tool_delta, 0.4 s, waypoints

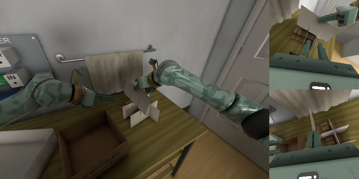R 10 281 447, -54 65 54, 81 22 54, 2. L -108 274 356, 68 52 52, 68 -18 -71, 25. Base. Head 1 33. Camera 501, 0 54 84, 100 0 0

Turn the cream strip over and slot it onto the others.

R497499506491494477498 L482521496502495522500 B500500500 E500500
